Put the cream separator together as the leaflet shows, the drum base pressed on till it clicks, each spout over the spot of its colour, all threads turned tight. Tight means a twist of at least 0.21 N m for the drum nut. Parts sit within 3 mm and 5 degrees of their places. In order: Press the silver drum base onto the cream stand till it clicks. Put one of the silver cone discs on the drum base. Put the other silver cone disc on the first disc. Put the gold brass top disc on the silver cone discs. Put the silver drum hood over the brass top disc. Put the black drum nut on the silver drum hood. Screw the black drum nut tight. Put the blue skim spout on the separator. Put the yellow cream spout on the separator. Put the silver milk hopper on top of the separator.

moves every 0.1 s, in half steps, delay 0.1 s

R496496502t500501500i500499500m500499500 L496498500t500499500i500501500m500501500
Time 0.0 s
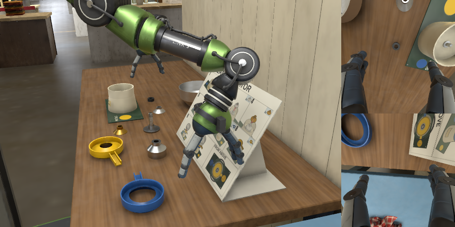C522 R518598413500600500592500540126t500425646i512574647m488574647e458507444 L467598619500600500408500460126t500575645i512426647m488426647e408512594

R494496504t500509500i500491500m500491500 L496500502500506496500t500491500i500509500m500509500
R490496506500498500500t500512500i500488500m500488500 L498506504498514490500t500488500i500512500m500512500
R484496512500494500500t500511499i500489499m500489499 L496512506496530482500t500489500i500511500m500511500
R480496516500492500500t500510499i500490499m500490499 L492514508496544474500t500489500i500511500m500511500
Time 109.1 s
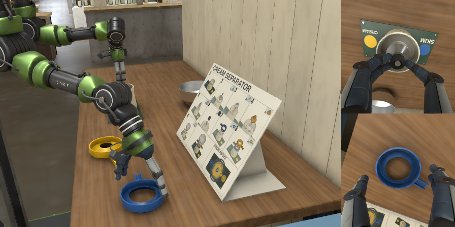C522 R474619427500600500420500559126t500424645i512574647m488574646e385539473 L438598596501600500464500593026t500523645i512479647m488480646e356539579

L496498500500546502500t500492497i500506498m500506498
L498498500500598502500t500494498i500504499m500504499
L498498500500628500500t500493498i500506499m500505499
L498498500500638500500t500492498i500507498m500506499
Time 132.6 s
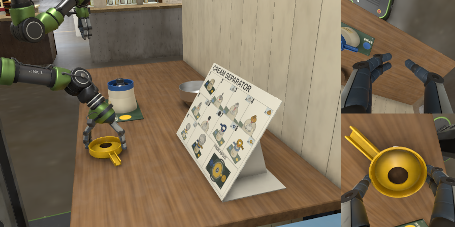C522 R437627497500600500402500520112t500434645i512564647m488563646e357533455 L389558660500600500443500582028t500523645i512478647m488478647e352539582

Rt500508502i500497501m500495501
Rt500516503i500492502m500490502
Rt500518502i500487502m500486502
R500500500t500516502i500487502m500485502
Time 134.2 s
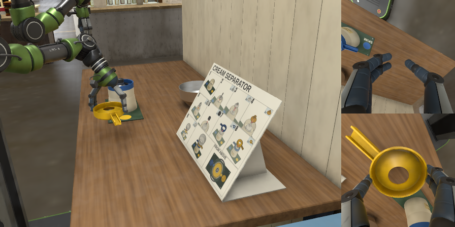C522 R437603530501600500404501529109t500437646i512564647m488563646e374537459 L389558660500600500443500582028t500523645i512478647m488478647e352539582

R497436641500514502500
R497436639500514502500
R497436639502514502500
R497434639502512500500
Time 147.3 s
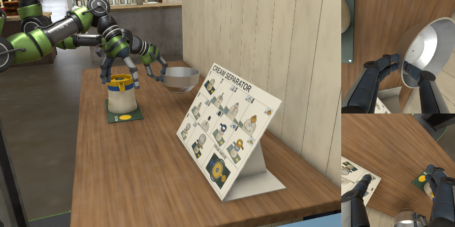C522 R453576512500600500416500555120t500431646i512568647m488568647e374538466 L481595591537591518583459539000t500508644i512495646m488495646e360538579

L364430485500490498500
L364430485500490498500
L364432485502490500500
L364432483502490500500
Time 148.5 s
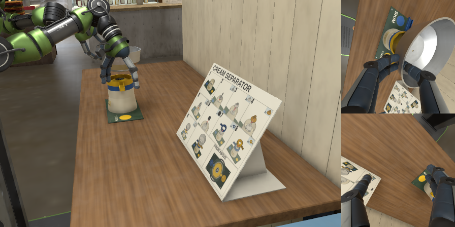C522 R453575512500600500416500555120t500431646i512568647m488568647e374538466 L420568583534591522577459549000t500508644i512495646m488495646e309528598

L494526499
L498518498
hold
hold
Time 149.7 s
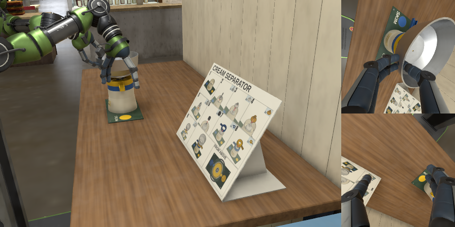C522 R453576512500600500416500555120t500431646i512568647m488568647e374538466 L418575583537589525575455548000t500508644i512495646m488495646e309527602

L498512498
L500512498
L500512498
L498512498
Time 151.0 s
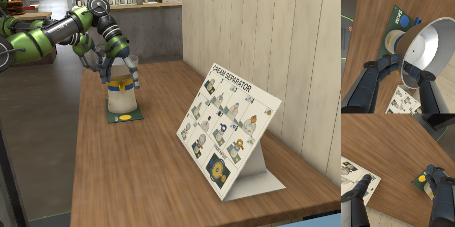C522 R453576512500600500416500555120t500431646i512568647m488568647e374538466 L418581583537589525575455548000t500508644i512495646m488495646e309527602

L500498500500498500500t500499500i500501500m500501500
Lt500501500i500499500m500498500
Lt500502500i500497500m500497500
Lt500503499i500496500m500496500
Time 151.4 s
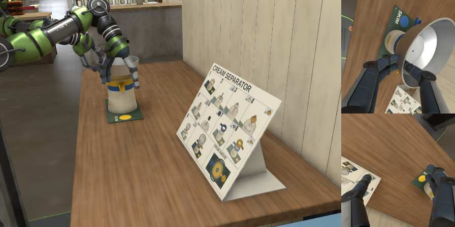C522 R453576512500600500416500555120t500431646i512568647m488568647e374538466 L418580583537589525575455549000t500510645i512494646m488494646e310527601

Lt500507499i500490500m500490500
L498500498t500513500i500487500m500487500
Lt500509501
Lm500494501
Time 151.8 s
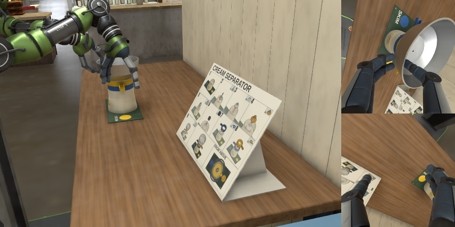C522 R453576512500600500416500555120t500431646i512568647m488568647e374538466 L418581583537589525575455549019t500520645i512484646m488483646e310527601

L498496500
L500482500
L498462498
L496440496500498500500
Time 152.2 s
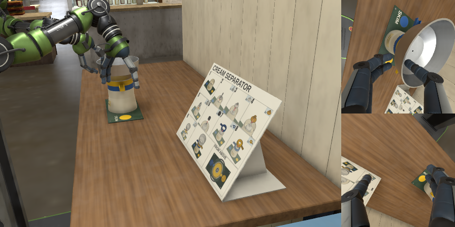C522 R453576512500600500416500555120t500431646i512568647m488568647e374538466 L418579583537589525575455549026t500522645i512480646m488479647e310527602

L492424497500494500500t500504500i500495500m500495500
L481424508498486502500t500512500i500487500m500487500
L468436521496478504500t500516500i500483500m500484500
L458456546493468509500
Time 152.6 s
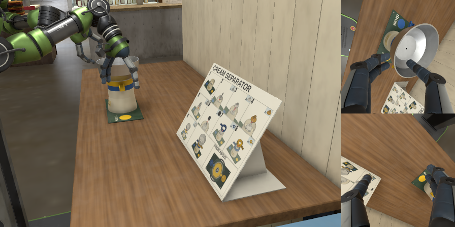C522 R453576512500600500416500555120t500431646i512568647m488568647e374538466 L416567583536590526573456553041t500530646i512472646m488472647e310527603

L455476573491458509500i500493500
L457494593489448511500
L460508604487438511500
L464516610485430511500m500499500
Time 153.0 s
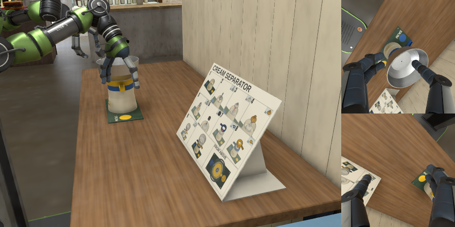C522 R453576512500600500416500555120t500431646i512568647m488568647e374538466 L409564596523593528559463572059t500539645i512462646m488463647e305526597

L465520616483424510500
L465522620481420508500
L464522624478416506500
L460524630476412504500
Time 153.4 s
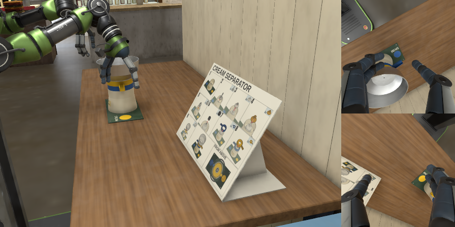C522 R453575512500600500416500555120t500431646i512568647m488568647e374538466 L403567615506597524524475594059t500539645i512462646m488462647e309529576

L457524637476410500500
L455526643476412498500
L454526645477418494500
L456524633483430494500
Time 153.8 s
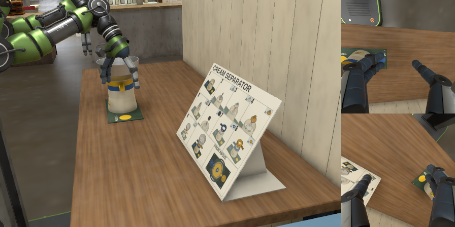C522 R453576512500600500416500555120t500431646i512568647m488568647e374538466 L396571635498599511479489597059t500539645i512462646m488462647e330536567

L461520616487446495500
L470516587494462497500
L478510562496476498500
L487504535
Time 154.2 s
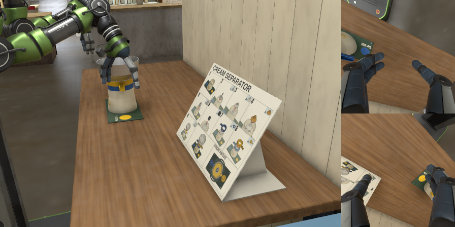C522 R453576512500600500416500555120t500431646i512568647m488568647e374538466 L390575657500600500445500584059t500539645i512462646m488462647e346539575

L493500515
hold
hold
hold
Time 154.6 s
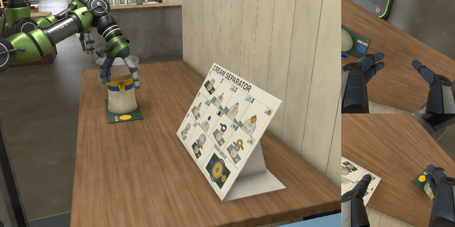C522 R453576512500600500416500555120t500431646i512568647m488568647e374538466 L388576660500600500442500582059t500539645i512462646m488462647e349539578

hold
hold
hold
hold
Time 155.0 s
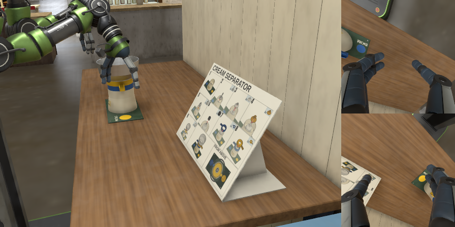C522 R453576512500600500416500555120t500431646i512568647m488568647e374538466 L389576660500600500442500582059t500539645i512462646m488462647e349539578

hold
hold
hold
hold
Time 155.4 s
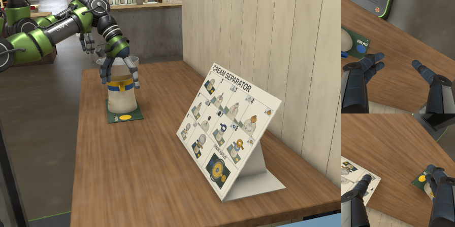C522 R453576512500600500416500555120t500431646i512568647m488568647e374538466 L389576660500600500443500582059t500539645i512462646m488462647e348539578

done
